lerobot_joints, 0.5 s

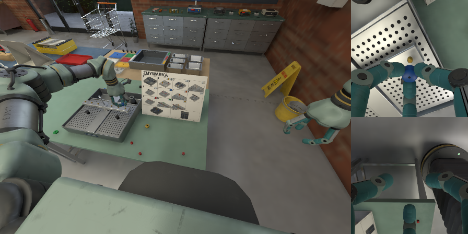R joints 110 70 -101 114 -119 115 35, 411 -382 289, 0 0 -100, -87 50 0, 48, tips 0 -32 147, 28 16 147, -28 16 147. L joints 91 54 -107 73 -111 90 -99, 548 441 147, 0 0 -100, -1 -100 0, 14, tips 0 15 145, 13 -8 146, -13 -7 146. Torso joints 480. Base. Camera 101 15 660, 62 12 -78, 20 -98 0
{"right_j1.pos": 110.1, "right_j2.pos": 70.3, "right_j3.pos": -101.2, "right_j4.pos": 113.9, "right_j5.pos": -119.1, "right_j6.pos": 115.5, "right_j7.pos": 34.7, "right_grip.pos": 34, "right_thumb_x.pos": 0.0, "right_thumb_y.pos": -31.9, "right_thumb_z.pos": 146.8, "right_index_x.pos": 28.0, "right_index_y.pos": 15.7, "right_index_z.pos": 147.0, "right_middle_x.pos": -27.7, "right_middle_y.pos": 16.1, "right_middle_z.pos": 146.9, "left_j1.pos": 91.5, "left_j2.pos": 54.1, "left_j3.pos": -106.7, "left_j4.pos": 72.9, "left_j5.pos": -111.1, "left_j6.pos": 89.7, "left_j7.pos": -98.8, "left_grip.pos": 10, "left_thumb_x.pos": 0.0, "left_thumb_y.pos": 15.2, "left_thumb_z.pos": 145.5, "left_index_x.pos": 13.1, "left_index_y.pos": -7.6, "left_index_z.pos": 145.7, "left_middle_x.pos": -13.2, "left_middle_y.pos": -7.3, "left_middle_z.pos": 145.7, "t1.pos": 479.7, "forward.pos": 0.0, "left.pos": 0.0, "turn_left.pos": 0.0}

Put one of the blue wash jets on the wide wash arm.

{"right_j1.pos": 110.1, "right_j2.pos": 70.3, "right_j3.pos": -101.2, "right_j4.pos": 113.9, "right_j5.pos": -119.1, "right_j6.pos": 115.5, "right_j7.pos": 34.7, "right_grip.pos": 34, "right_thumb_x.pos": 0.0, "right_thumb_y.pos": -32.3, "right_thumb_z.pos": 146.7, "right_index_x.pos": 28.1, "right_index_y.pos": 15.8, "right_index_z.pos": 147.0, "right_middle_x.pos": -28.5, "right_middle_y.pos": 15.5, "right_middle_z.pos": 146.8, "left_j1.pos": 87.9, "left_j2.pos": 52.9, "left_j3.pos": -106.0, "left_j4.pos": 71.1, "left_j5.pos": -110.6, "left_j6.pos": 86.4, "left_j7.pos": -97.9, "left_grip.pos": 0, "left_thumb_x.pos": 0.0, "left_thumb_y.pos": 5.3, "left_thumb_z.pos": 140.7, "left_index_x.pos": -0.5, "left_index_y.pos": -0.4, "left_index_z.pos": 138.3, "left_middle_x.pos": 0.8, "left_middle_y.pos": 0.1, "left_middle_z.pos": 138.0, "t1.pos": 479.6, "forward.pos": 0.0, "left.pos": 0.1, "turn_left.pos": 0.0}
